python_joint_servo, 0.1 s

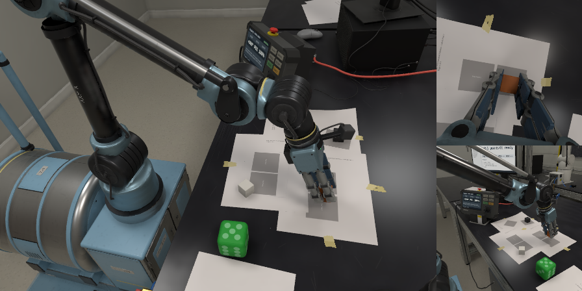R joints 6 1 118 1 69 -6, 846 -55 62, 35 -1 -94, -1 -100 1, 29. Camera 793 -538 646, -27 68 -68, 96 26 -12
arm.servo_j([0.103, 0.023, 2.065, 0.025, 1.198, -0.101])
arm.gripper.move(0.029)

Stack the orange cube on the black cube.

arm.servo_j([0.031, -0.006, 1.982, -0.003, 1.195, -0.025])
arm.gripper.move(0.019)
